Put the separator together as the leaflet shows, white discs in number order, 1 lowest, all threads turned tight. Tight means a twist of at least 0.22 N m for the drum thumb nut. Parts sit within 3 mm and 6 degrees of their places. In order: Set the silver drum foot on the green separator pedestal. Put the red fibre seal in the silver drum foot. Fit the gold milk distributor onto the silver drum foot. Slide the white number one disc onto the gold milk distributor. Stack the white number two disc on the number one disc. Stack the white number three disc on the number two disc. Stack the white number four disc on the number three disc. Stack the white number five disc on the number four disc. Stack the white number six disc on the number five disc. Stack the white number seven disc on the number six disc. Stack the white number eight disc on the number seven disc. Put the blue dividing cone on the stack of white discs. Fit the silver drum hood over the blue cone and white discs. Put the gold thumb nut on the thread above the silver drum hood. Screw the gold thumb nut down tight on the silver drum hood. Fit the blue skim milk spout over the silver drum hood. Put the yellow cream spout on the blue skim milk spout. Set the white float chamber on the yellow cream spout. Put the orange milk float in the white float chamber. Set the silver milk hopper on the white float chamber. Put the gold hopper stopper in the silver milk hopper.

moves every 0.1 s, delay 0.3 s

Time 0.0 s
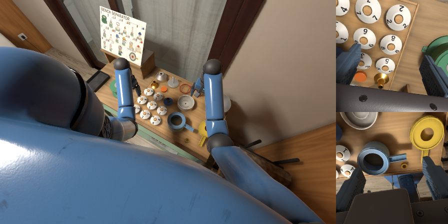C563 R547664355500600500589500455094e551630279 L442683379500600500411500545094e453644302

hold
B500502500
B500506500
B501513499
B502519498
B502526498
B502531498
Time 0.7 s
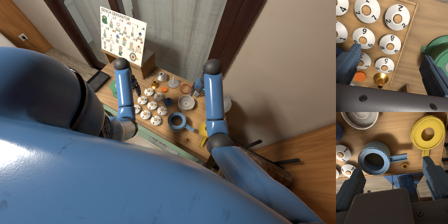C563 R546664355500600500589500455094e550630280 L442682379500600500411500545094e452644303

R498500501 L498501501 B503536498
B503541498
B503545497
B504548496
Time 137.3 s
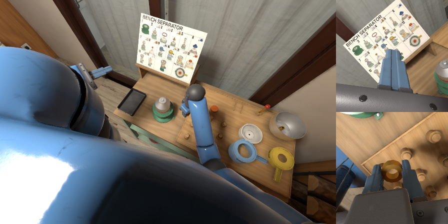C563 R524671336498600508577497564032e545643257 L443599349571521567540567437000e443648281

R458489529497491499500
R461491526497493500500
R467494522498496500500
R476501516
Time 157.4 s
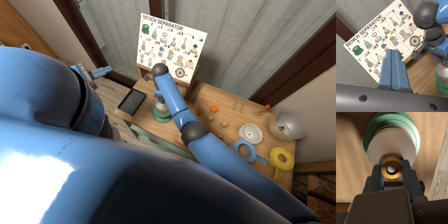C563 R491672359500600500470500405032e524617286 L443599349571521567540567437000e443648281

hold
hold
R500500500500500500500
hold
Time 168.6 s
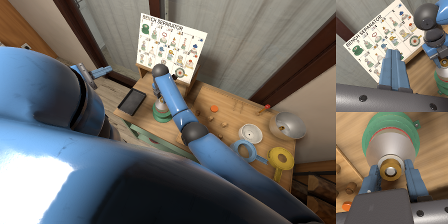C563 R491673359500600500420500560040e524617286 L443599349571521567540567437000e443648281

R500499500500480500500
hold
hold
R500500500501500500460
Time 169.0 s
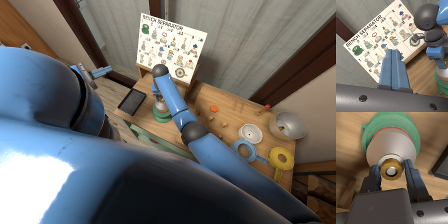C563 R491674359500600500400500495040e524617286 L443599349571521567540567437000e443648281

hold
R500500500500500500500
hold
hold
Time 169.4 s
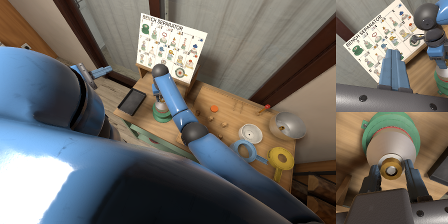C563 R491673359500600500401500485040e524617286 L443599349571521567540567437000e443648281

hold
R500500500500512500500
R500500500500533500500
R499500500500548500500
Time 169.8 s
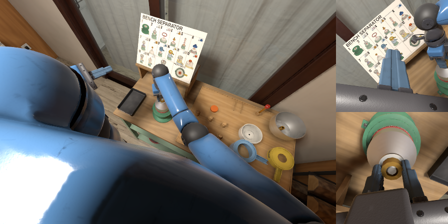C563 R491673359500600500401500485032e524617286 L443599349571521567539567437000e443648281

R499500500500553500500
R499500500500553500500
R499500500500553501500
R498500500500553501500
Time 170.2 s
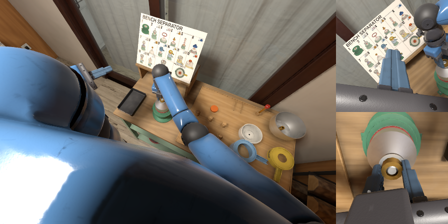C563 R491673359501600500407501537032e524617286 L443599349571521567539567437000e443648281

R498500500500553501500
R498500500501553501500
R498500501501553501500
R498500501501553501500
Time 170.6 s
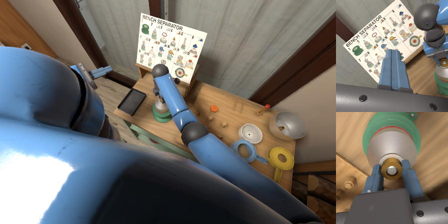C563 R492674359501600500462501592032e524617286 L443599349571521567539567437000e443648281

R498500502501553501500
R498501502501553501500
R498501502501554500500
R498501502501554500500
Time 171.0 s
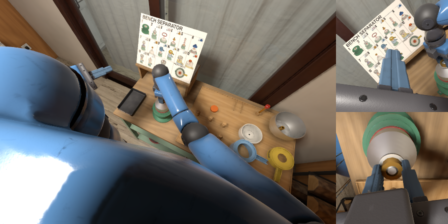C563 R492674358501600500540500592032e524618286 L443599349571521567539567437000e443648281

R498501502501553501500
R499501503501553501500
R499501503501553500500
R499501503502553500500
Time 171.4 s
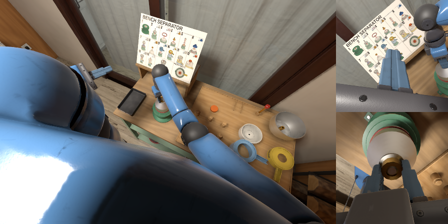C563 R491674358501600499594499534032e524617287 L443599349571521567539567437000e443648281

R499501502502553500500
R500501502501553500500
R500501502501553500500
R500501502501553500500
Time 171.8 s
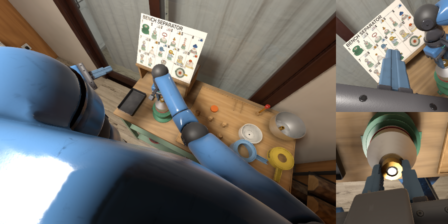C563 R491674359501600500590499456032e524617287 L443599349571521567540567437000e443648281

R500501502501553500500
R501501502501541500500
R501501501501520500500
R500501501501507500500
